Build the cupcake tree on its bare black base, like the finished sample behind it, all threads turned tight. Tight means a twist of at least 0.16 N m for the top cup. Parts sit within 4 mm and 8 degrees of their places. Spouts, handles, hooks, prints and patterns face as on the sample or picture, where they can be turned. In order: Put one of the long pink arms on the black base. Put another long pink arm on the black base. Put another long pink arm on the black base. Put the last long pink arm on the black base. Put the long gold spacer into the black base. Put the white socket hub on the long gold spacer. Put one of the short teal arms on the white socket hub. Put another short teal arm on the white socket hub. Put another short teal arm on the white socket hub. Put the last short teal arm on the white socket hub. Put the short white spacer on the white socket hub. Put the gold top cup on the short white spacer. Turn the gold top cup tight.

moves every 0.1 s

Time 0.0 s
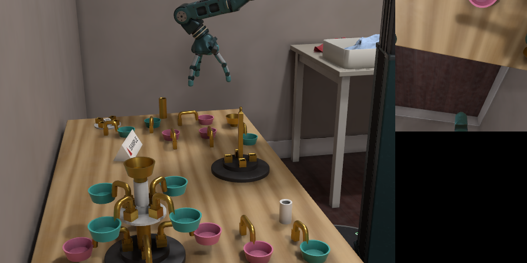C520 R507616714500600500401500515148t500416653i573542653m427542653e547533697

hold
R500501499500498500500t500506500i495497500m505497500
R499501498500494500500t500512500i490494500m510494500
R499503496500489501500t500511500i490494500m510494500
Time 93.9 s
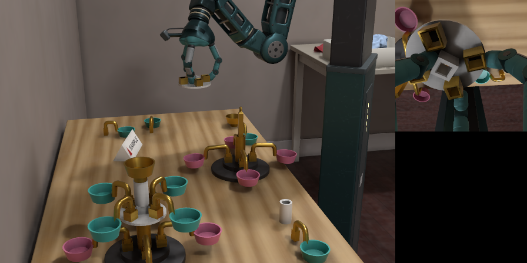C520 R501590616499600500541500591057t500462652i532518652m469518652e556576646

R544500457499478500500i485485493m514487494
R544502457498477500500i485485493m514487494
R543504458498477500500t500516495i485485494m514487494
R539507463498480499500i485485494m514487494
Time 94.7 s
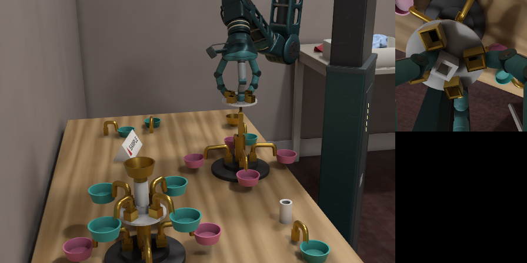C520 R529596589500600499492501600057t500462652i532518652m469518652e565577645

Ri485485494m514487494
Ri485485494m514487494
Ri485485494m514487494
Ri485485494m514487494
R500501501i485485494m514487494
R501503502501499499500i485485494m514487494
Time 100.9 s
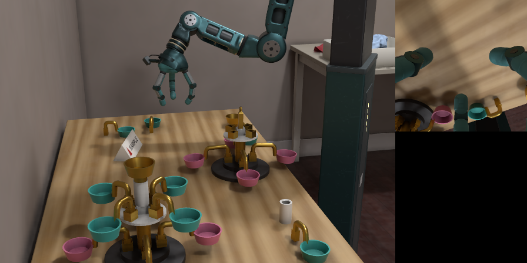C520 R480617651501600499580500561072t500456652i538522652m462522653e558576652

R464519552501517501500
R464520552501516501500
R465520552501515501500
R469520547501514501500
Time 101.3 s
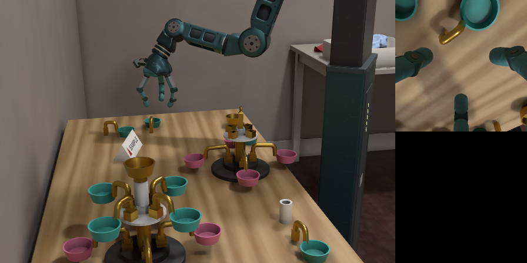C520 R466625672500600499591500541072t500456652i538522652m462522653e546573658

R475519540500512501500
R483517528501509501500
R489513517501506501500
R495508507
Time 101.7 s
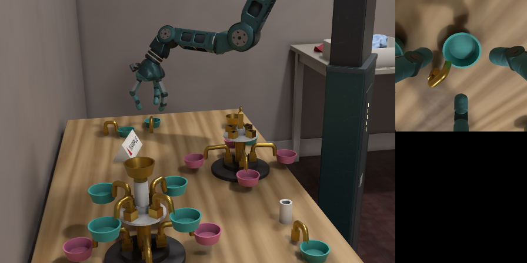C520 R459632683500600499596500530072t500456652i538522652m462522653e538569664

hold
hold
hold
R500504500
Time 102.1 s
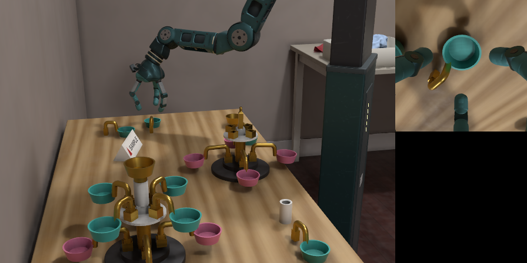C520 R459632683500600499595501530072t500456652i538522652m462522653e537569664

R500509500501499500500
R500513500
R500517500
R500520500
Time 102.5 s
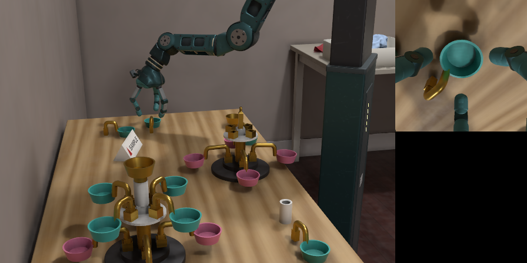C520 R459638683500600500595500531072t500456652i538522652m462522653e537569664

R500522500
R500519500
R501515500
R500510500
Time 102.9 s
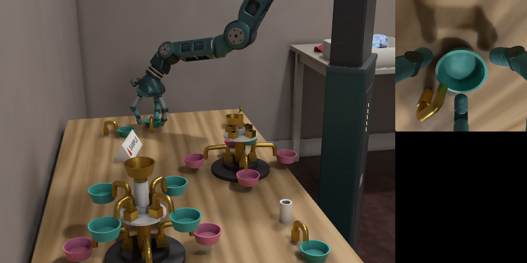C520 R459646683500600500595500530072t500456652i538522652m462522653e535568665

R500506500
hold
hold
Rt500502501i498499501m503498500
Rt500508501i493496501m508496500
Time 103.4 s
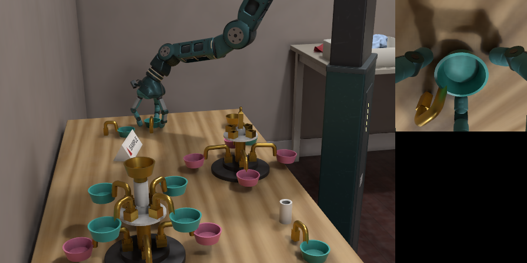C520 R459646683500600500595500531070t500457653i538522653m463521653e534568665

Rt500512500i490494500m511494500
Rt500513500i489494500m511494500
Rt500503499i497498499m503498499
Rt500506498i491495497m508495497
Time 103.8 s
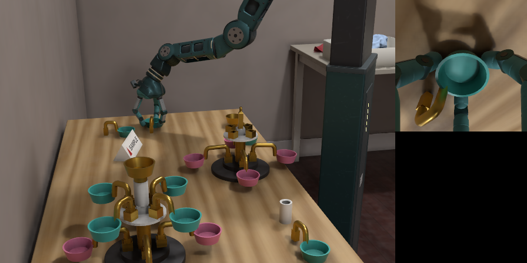C520 R459646683500600500595500531052t500466653i530517653m471517653e534568665

Rt500512495i484491493m516491493
Rt500516494i481489492m519489492
hold
hold
R500490500
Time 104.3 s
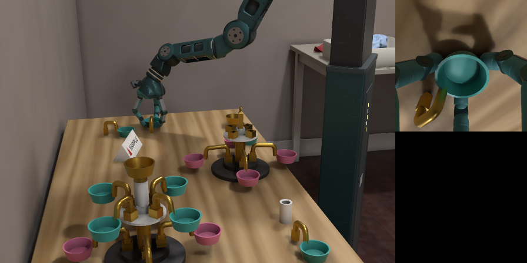C520 R459646683500600500595500531048t500468652i528516651m472516652e534568665

R500478500
R498464504500497500500
R496454509499493499500
R494446515499490499500
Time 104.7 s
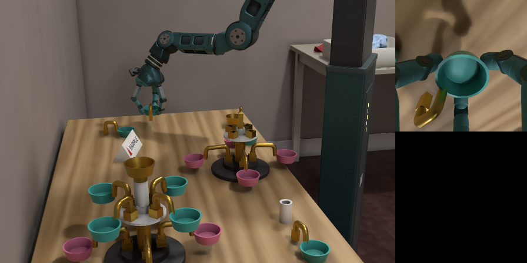C520 R459633685499600500594501535048t500468652i528516651m472516652e536568665

R495443518500489499500
R496446517500490500500
R498453515499491500500
R499464512499493500500
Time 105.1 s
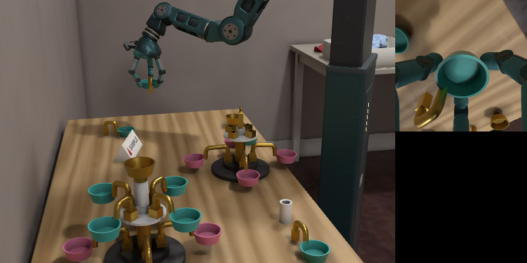C520 R457613691499600500588501547048t500468652i528516651m472516652e531565671

R499475508499495500500
R499487504
hold
hold
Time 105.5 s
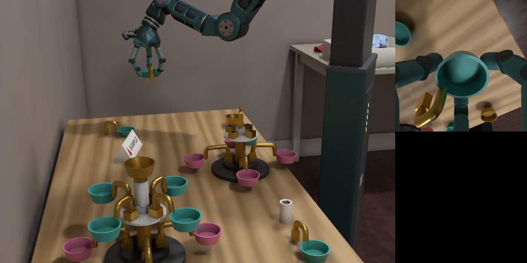C520 R457604694499600499585501552048t500468652i528516651m472516652e529563673

hold
B498500503
B491500512
B481500526
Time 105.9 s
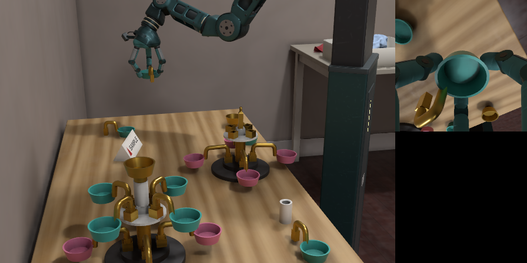C520 R457605692499600499585501553048t500468652i528516651m472516652e530563672

R502498498 B471499541
R503497496 B463498554
B456497564
B451497570
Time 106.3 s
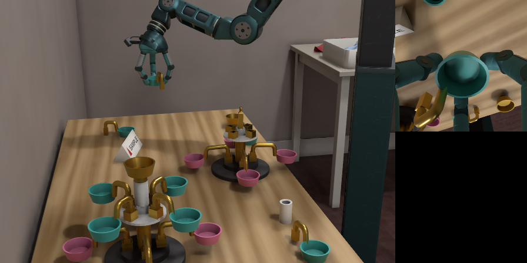C520 R467604662500600499575501567048t500468652i528516651m472516652e539563658

R501500500 B447496574
B446496576
B445496577
B448496573
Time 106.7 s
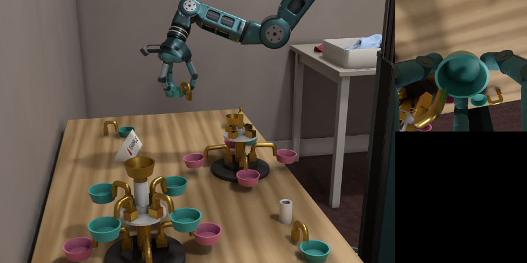C520 R487605627500600499558501581048t500468652i528516651m472516652e558563639

B451497568
B457497559
B465498548
R498501502 B474498537
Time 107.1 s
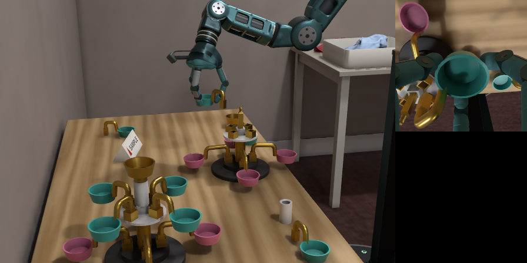C520 R507604605500600499544501590048t500468652i528516651m473516652e577563627

R497501502 B484499522
B493499509
R497501501
hold
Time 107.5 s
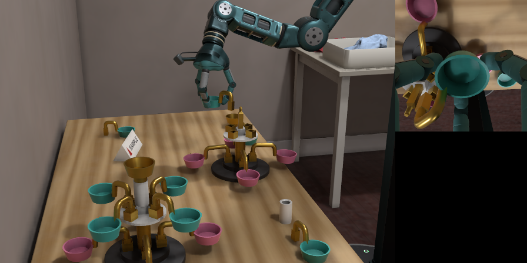C520 R510604602500600499541501591048t500468652i528516651m473516652e581563625

hold
hold
hold
hold
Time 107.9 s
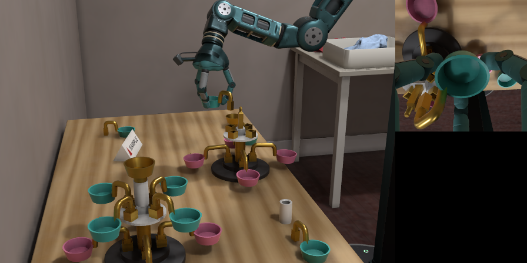C520 R510604602500600499541501591047t500468651i528516651m473516652e581563625

hold
hold
R497508500501499500500 B500500500
R495516499502499499500
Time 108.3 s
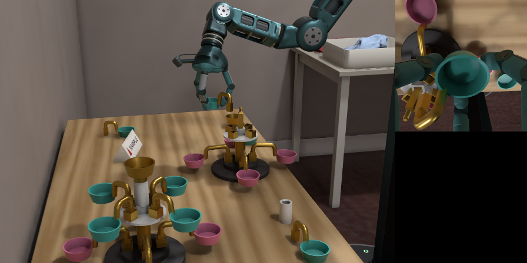C520 R509606602500600499541501591047t500468651i529516651m473516652e581563625

R498519497503498498500
R501517495504497498500
R502511496
hold
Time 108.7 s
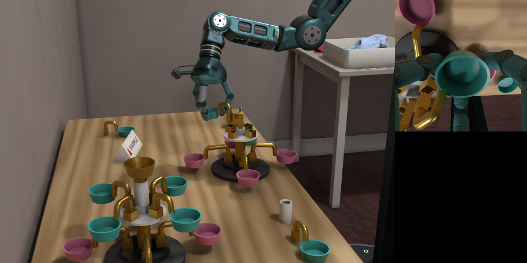C520 R509613600503600504538496592047t500468651i529517651m474515651e579562623

hold
hold
hold
R501500501501500500500
R501500500501499499500
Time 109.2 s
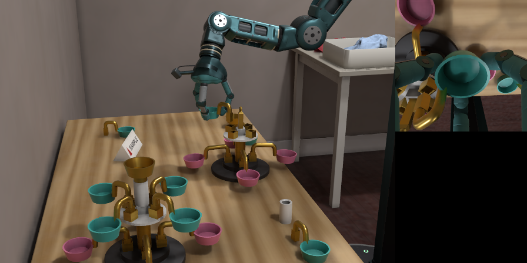C520 R509612601502600504538495592047t500468651i529517651m474515651e580562623

R501501500501499499500
R500502500501499500500
R500504500501499500500
R501504500501499500500i482488493m516490493
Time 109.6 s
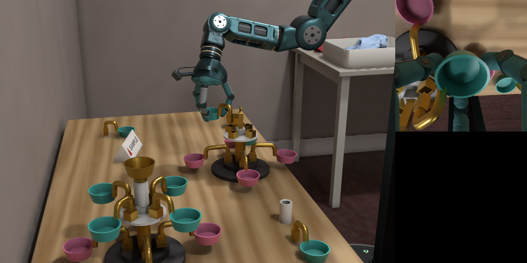C520 R510614601503600506536494593047t500468651i529517651m474515651e579561623

R500503500
R500503500i482488493
R500504500i482488493
R501506500i482488493
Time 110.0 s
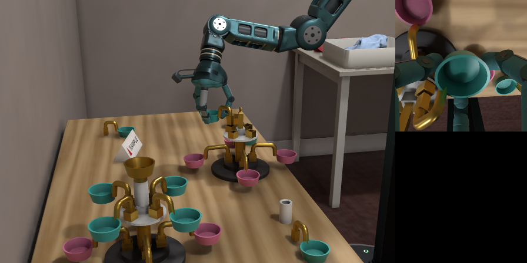C520 R510615601503600506536493593047t500468651i529517652m474515651e579561623

R501507500i482488493
R500507500i482488493
R500508500i482488493
R500508501i482488493
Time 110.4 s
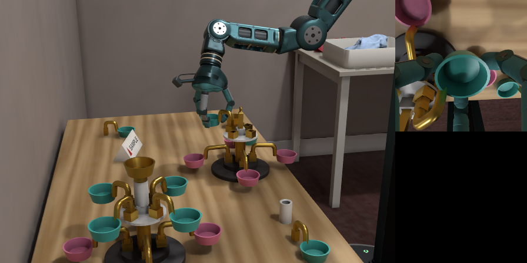C520 R510618601503600506536493593047t500468651i529517652m474515651e580562623

R500506501i482488493
R500504500i482488493
R500503500i482488493
Ri482487493
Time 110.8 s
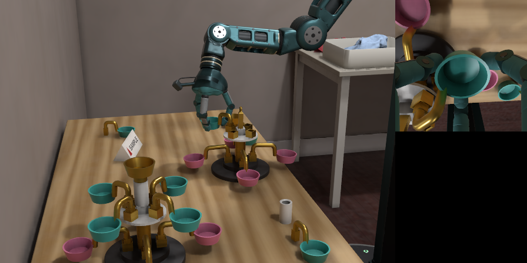C520 R510620601503600506536493593047t500469651i529517652m474515651e580562623

Ri482487493
Ri482487493
Ri482487493
Rt500511496i485490494m513493495
Rt500504499i494496499m505497499
R500499500t500499500i501500500m499500500
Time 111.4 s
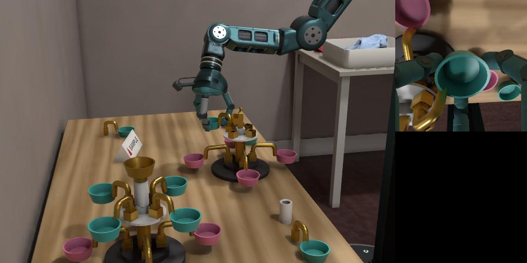C520 R510620601503600506536493593048t500468652i529517652m473515652e580562623

R500498500t500499500
Rt500498500i501501500m499501500
R500498500t500498500i501501500m498501500
Rt500495500i504502500m495503500
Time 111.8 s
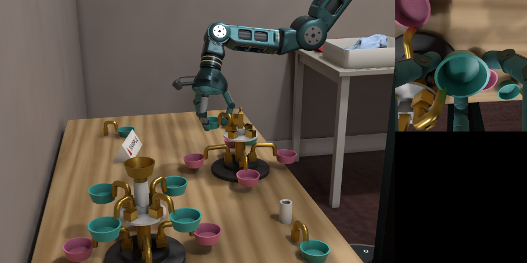C520 R510620601503600506536493593053t500465652i531518652m471517652e580562623

Rt500491500i508504500m491505500
R500499500
Rt500495501m494503501
hold
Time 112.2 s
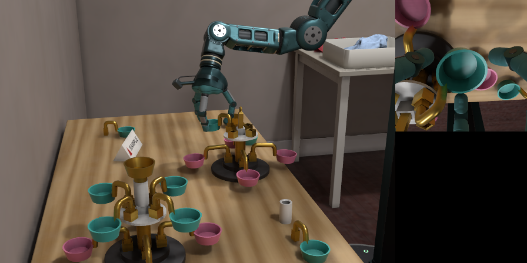C520 R510619601503600506536493593070t500456652i538522652m463521652e580562623

R500499500
R500491500
R500481501
R500477509498502501500
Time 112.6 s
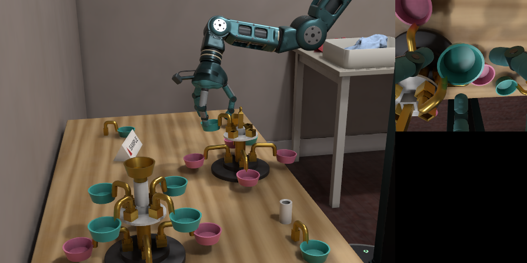C520 R510614601503600506536494593071t500456653i538522652m462522653e580562623

R500479519495504501500
R506487533494504501500
R514494543495500502500
R526507548498493501500
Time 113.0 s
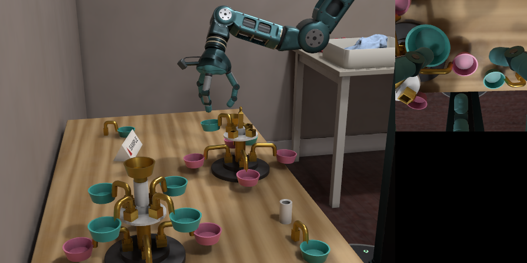C520 R514610615500600498538502592071t500456653i538522652m462522653e584565630

R535517546500487501500
R541527541501484500500
R542533536502483499500
R538534531502485499500
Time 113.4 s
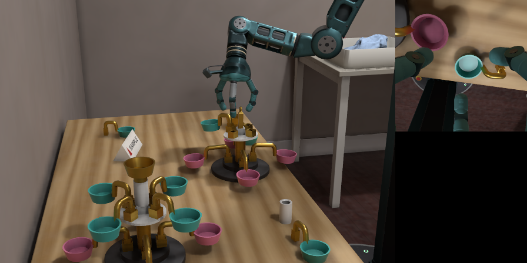C520 R529620630500600499519501598071t500456653i538522652m462522653e597571636

R533533525501489499500
R524527518500493499500
R516521511500496500500
R507511505
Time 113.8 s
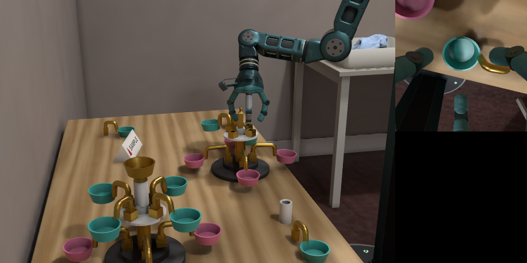C520 R540632638500600499507501600071t500456653i538522652m462522653e604573637

R502504501
hold
R500500500
hold
R500503500
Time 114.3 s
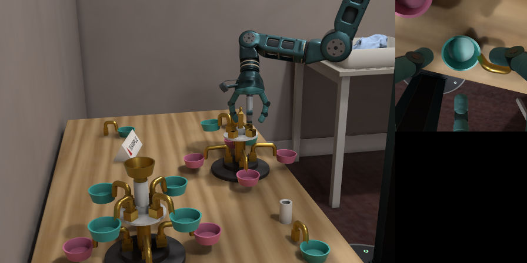C520 R540632639500600500507500600071t500456653i538522652m462522653e605573637

R500508500
R500513500
R500516500500500499500
R500520500
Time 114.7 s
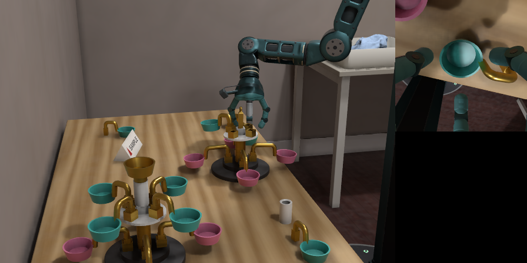C520 R540638639501600500507500600071t500456653i538522652m462522653e604573637

R500521500
R500519500
R500515500
R500510500
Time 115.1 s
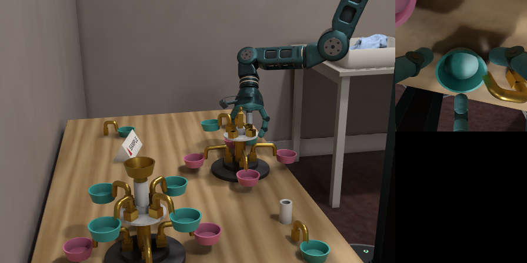C520 R540645638501600500507500600071t500456653i538522652m462522653e603573638

R500506500
hold
hold
Rt500503500i498499500m502499500
Rt500508500i493496500m507496500
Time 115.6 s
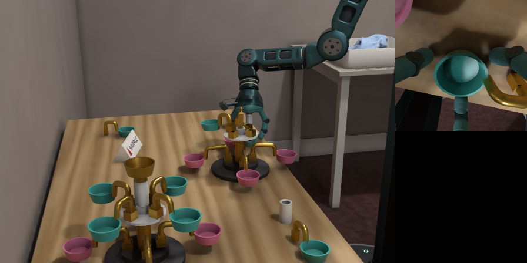C520 R540646639501600500507500600071t500457653i538522652m462522653e602573638

Rt500512500i490494500m511494500
Rt500513500i490494500m511494500
Rt500506500i491495500m505497500
Rt500502499i499499499m502499499
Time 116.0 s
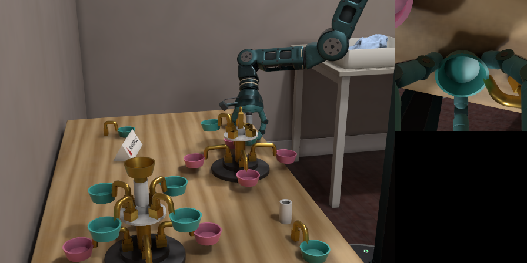C520 R540646638501600500507500600050t500468653i530517653m471517653e602573638

Rt500506497i492496497m509495496
Rt500513495i485492494m517491493
Rt500516494i480488491m521488491
hold
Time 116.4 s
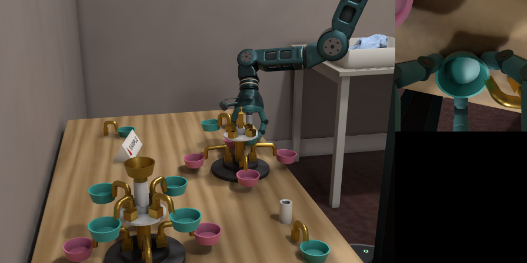C520 R540647638501600500507500600047t500470652i529517652m472516652e602573638

hold
R500490500i481489492
R500480499
R501473492500497500500
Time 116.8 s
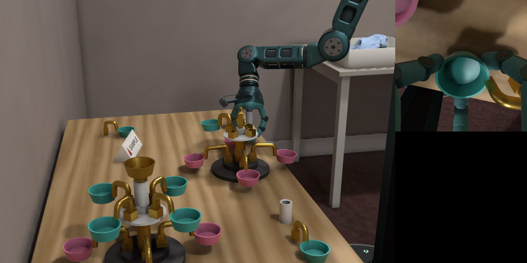C520 R540644639501600500507500600047t500470652i529517652m472516652e603573638

R504470482500494500500
R508467469500491500500
R512467458500489500500
R514468451500489500500
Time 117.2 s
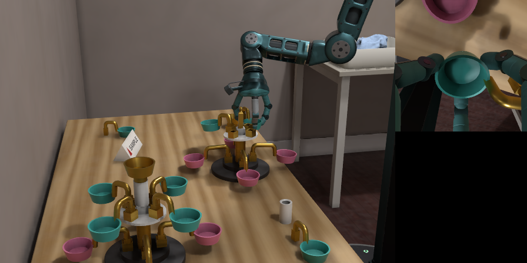C520 R543629627500600500495500600047t500470652i529517652m472516652e607574634

R516470449500490500500
R516471448500490500500
R516473448500489500500
R515474447499489500500
